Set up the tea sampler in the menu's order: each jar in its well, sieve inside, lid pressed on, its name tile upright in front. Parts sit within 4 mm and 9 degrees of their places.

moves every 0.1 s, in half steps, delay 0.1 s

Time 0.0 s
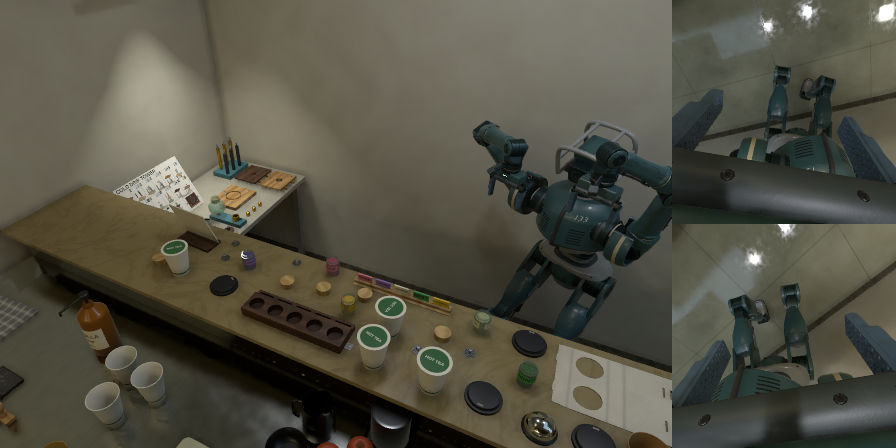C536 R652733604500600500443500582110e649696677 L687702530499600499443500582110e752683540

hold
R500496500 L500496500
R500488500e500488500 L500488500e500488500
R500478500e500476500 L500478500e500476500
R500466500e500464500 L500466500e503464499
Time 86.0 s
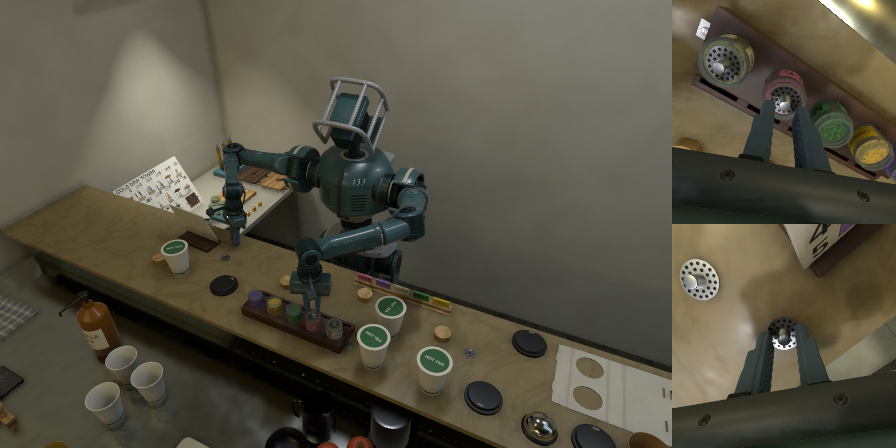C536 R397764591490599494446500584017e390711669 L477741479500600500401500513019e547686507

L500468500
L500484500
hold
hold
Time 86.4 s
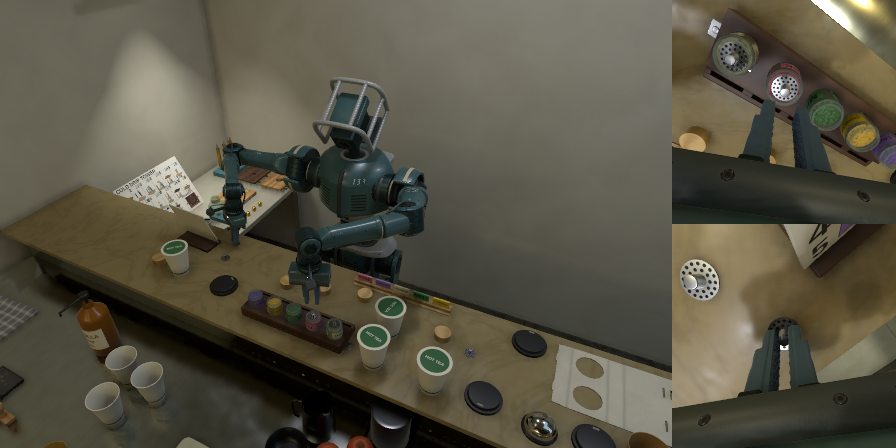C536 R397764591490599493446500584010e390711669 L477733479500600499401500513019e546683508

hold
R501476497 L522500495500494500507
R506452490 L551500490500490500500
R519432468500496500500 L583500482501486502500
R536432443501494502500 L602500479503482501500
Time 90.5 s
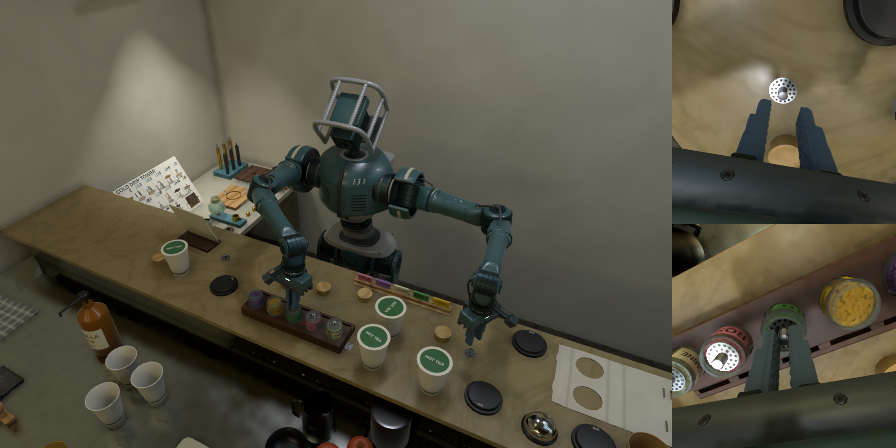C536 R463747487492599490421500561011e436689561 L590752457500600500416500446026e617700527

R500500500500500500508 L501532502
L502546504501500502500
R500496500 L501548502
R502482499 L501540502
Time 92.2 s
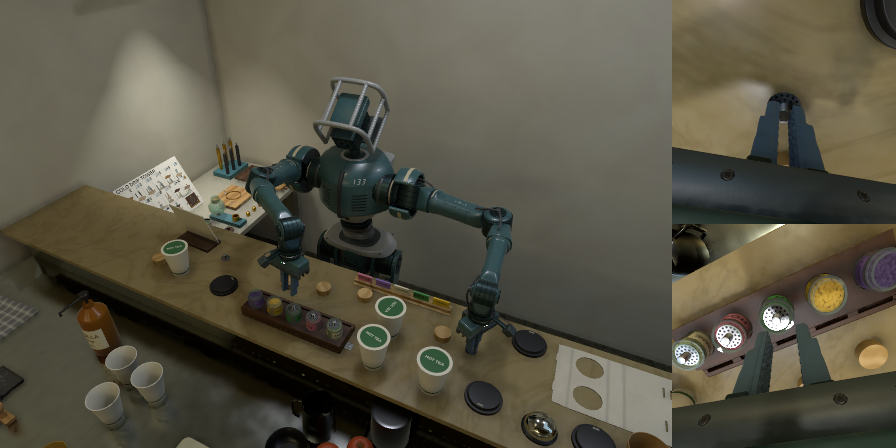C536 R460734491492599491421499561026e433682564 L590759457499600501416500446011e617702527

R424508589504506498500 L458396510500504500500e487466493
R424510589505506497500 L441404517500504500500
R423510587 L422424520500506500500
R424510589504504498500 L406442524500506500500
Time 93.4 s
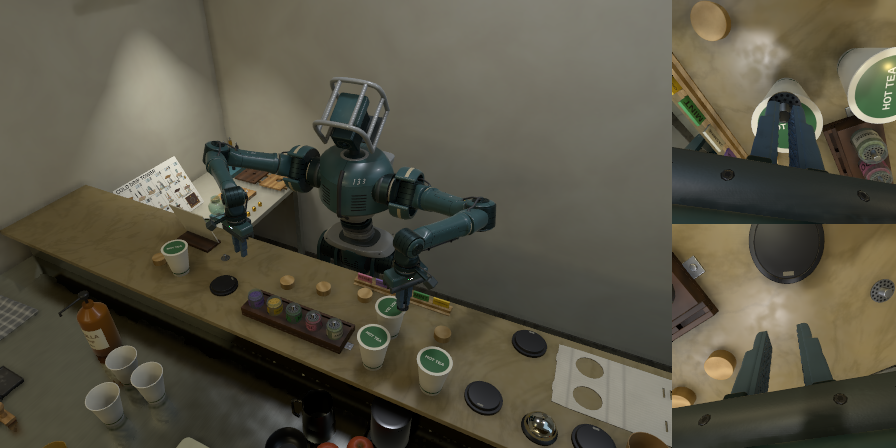C536 R414740544497600497429500570026e387683616 L537729471500600500409500458011e597685515

R424510589504506498500 L389500530501506502500e425476478
R430514586504506498500 L389500530501506502500e419480479
R442532571503504496500 L387500529498508501500e414484481
R455552552 L386502527498508501500e409486486
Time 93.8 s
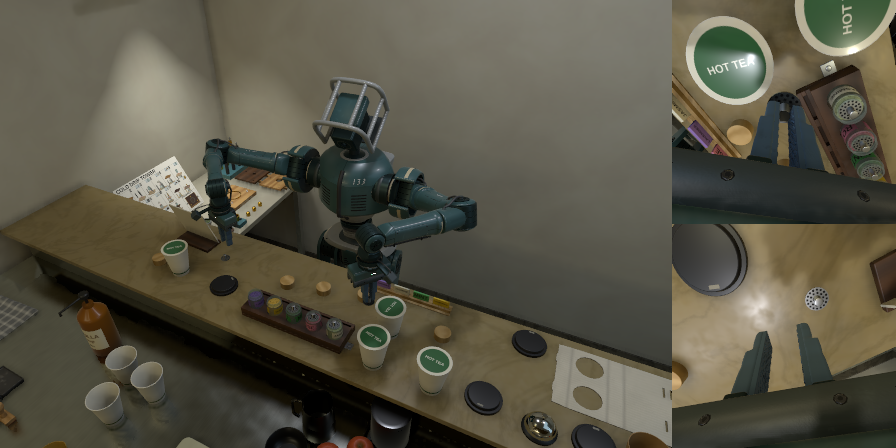C536 R398742562499600499431500573026e383691637 L514729478500600501407500462011e582681510

R474552527502502499500 L387502529500508500500
R491540509 L389502528501508502500
R500522500 L389500528499508503500
L389502528498508501500
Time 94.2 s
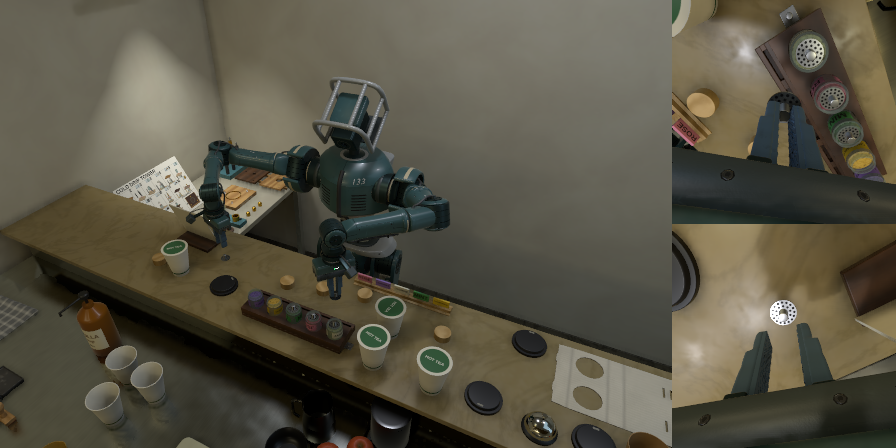C536 R392751569501600500432500573026e383697644 L490730484500600501405500468011e562679508

L387500529500508500500
L387500529500508500500
L387500529498508501500e388506535
L391506529498508501500e388512544
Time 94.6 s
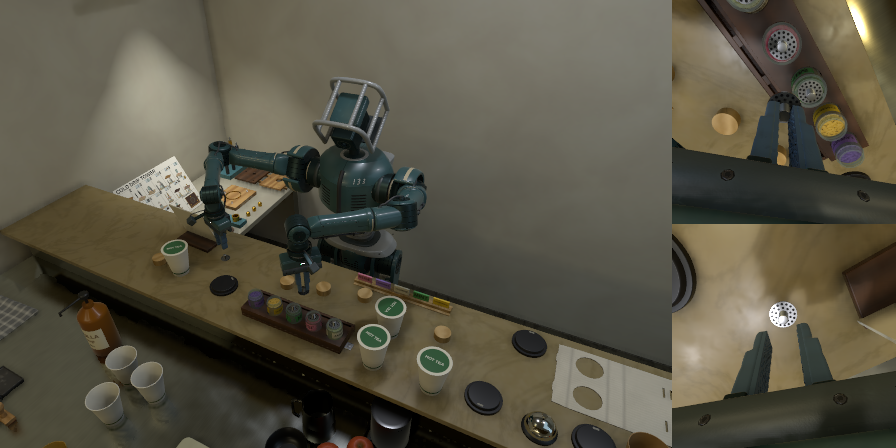C536 R392752569500600500432500573026e383697644 L467730490500600501404500473011e539680511

L407526525498506501500e406524540
L430546518499504503500
L462550509
L488538502500502500500
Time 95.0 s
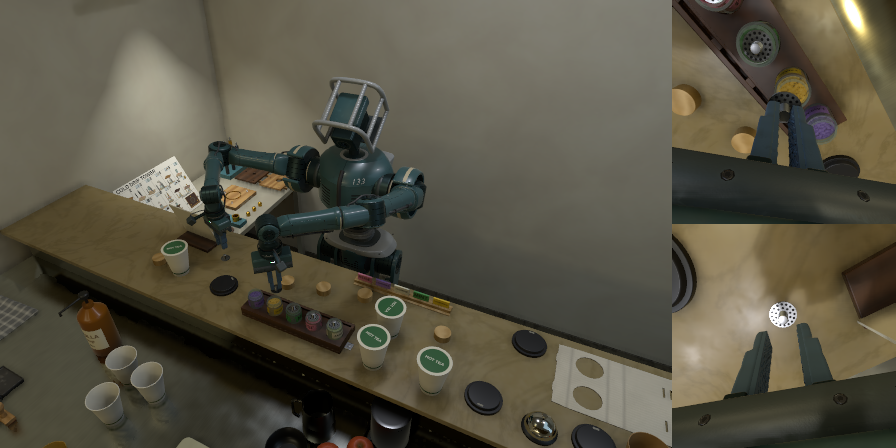C536 R392752569500600500432500573026e383697644 L447735496500600500403500478011e519685519

L499520498
L500508500500500500500
hold
hold
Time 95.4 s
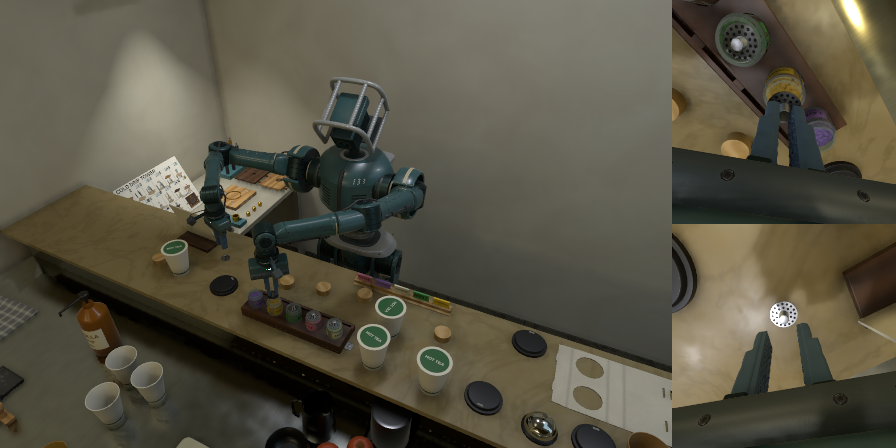C536 R392752569500600500432500573026e383697644 L446740496500600500402500478011e517688519

hold
hold
L501512497
L501524497
L501528497
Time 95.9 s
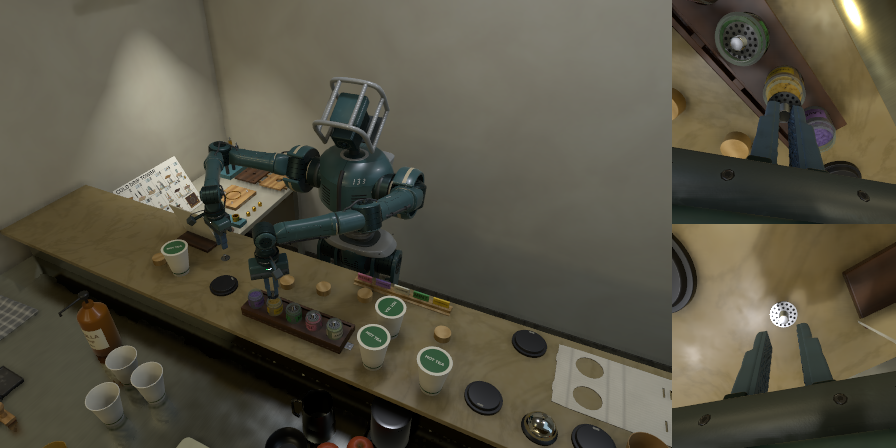C536 R392752569500600500432500573026e383697644 L446741496500600500402500478011e518688519

L502524499
L501522502
L500518500
L500510500
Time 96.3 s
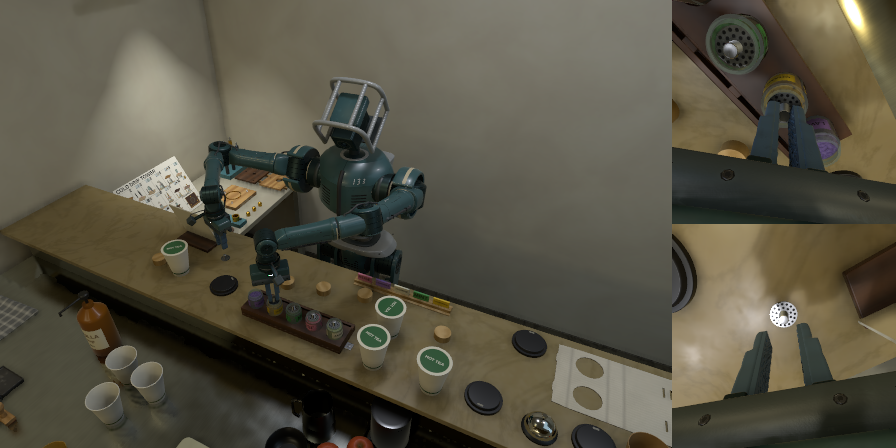C536 R392752569500600500432500573026e383697644 L446746496500600500402500478011e518690518

hold
hold
hold
R500516500 L500502500500500500510
R500532500 L500500500500500500508
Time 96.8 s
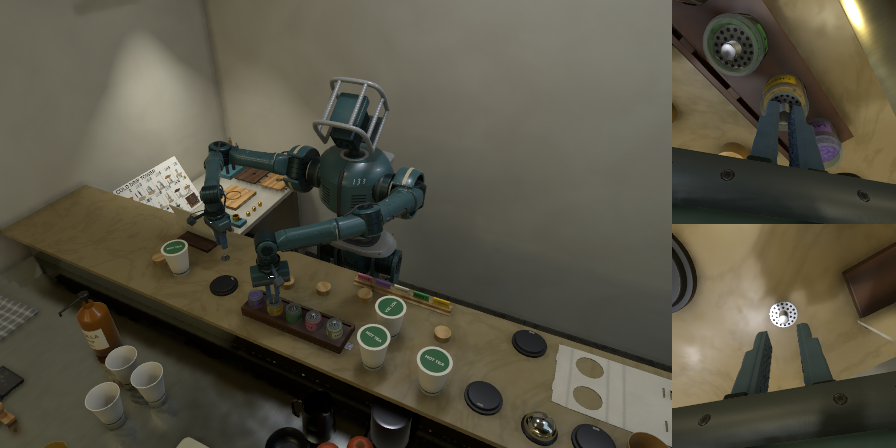C536 R392752569500600500432500573026e383697644 L446747496500600500402500478011e518691517

R500548500
R500550500 L498496501
R500542500 L500482500
R502528499501500502474 L500464500
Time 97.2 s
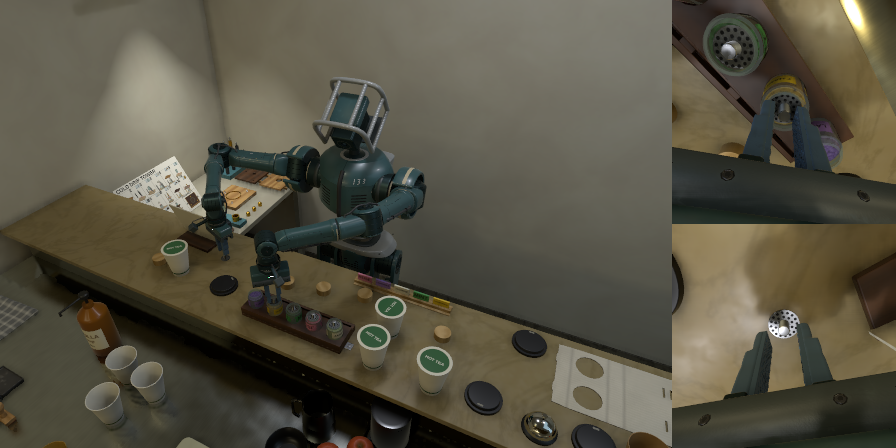C536 R392761569500600500432500573026e383699644 L446747496500600500402500478019e518691517

R500514500 L500448500
R500504500498500501500 L498442501
L500452500
L500468500
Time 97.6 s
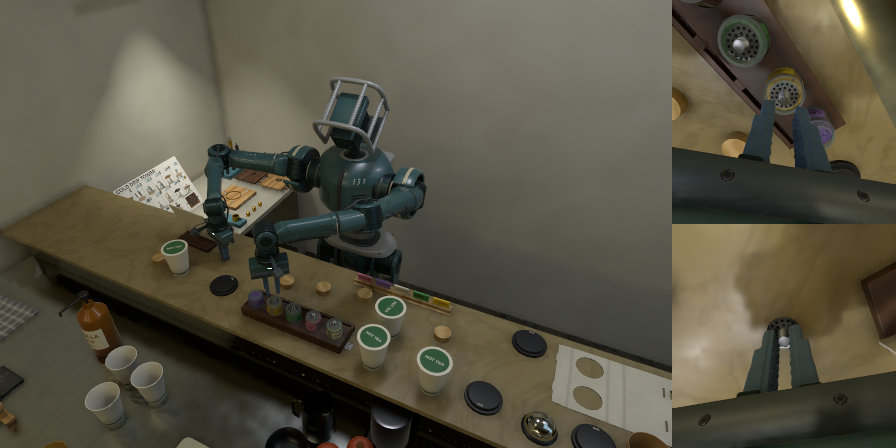C536 R392765569500600500432500573011e383700643 L446738496500600500402500478019e518687519

L499486498
L500494500
hold
L500500500
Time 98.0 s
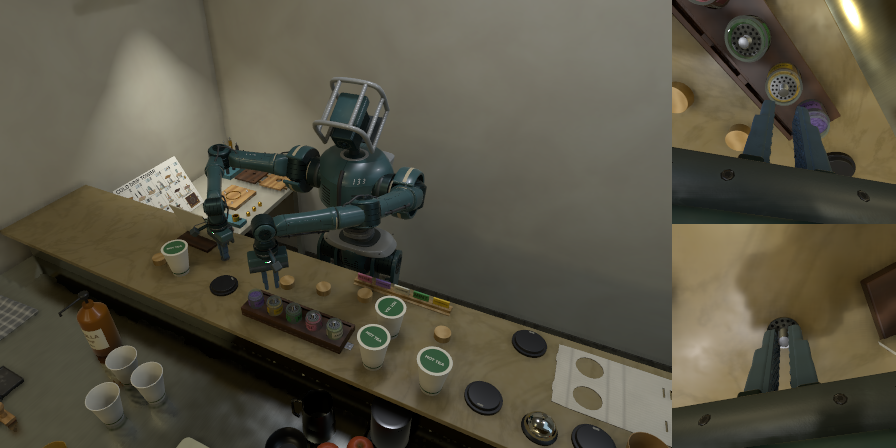C536 R392765569500600500432500573011e383700644 L446733496500600500402500478019e517685520

hold
hold
R502480499e502488495 L525502496500500500540
R505456493 L554502490500500500540
R517434476 L586500483500500500540
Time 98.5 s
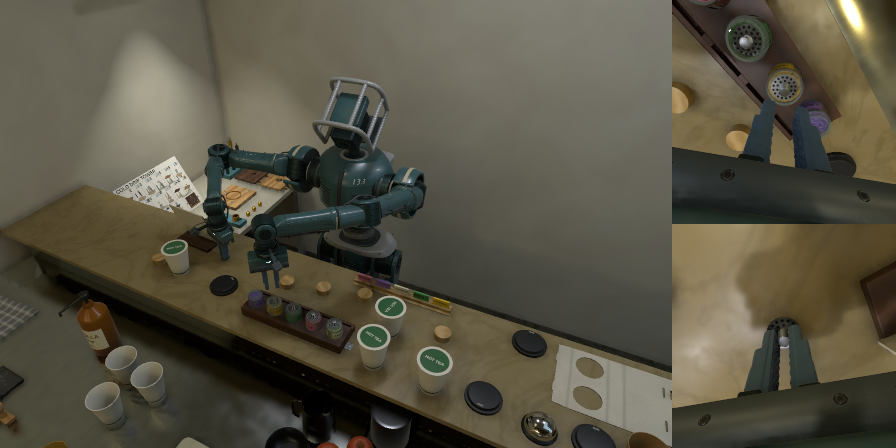C536 R392763569500600500432500573011e383699644 L447734496500600500402500478020e519685519

R529428456 L604502480500500500537e609478457
R539438432 L615502479
R548456419 L616502481
R552468413e515458402 L616502481
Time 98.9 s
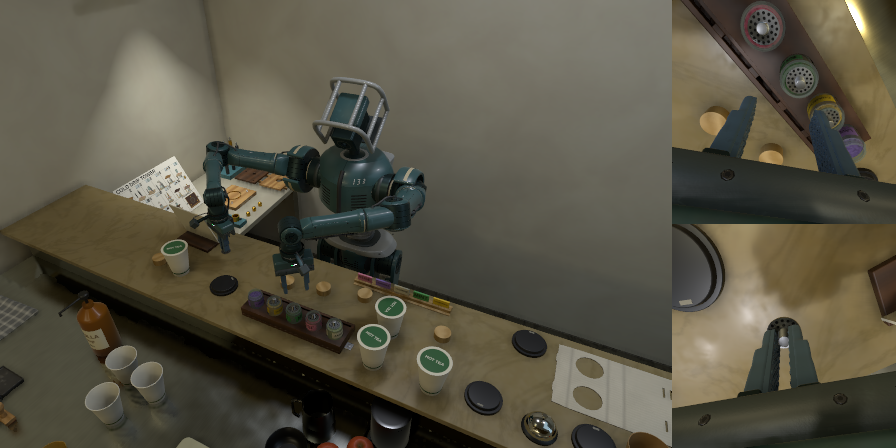C536 R397750561500600500432500574011e383693635 L467734492500600499402499478056e541681510

R553472410 L615502479502500499500
R553472410 L616502481
R553472410 L616502481e606504504
R553472412 L615502479e603506512
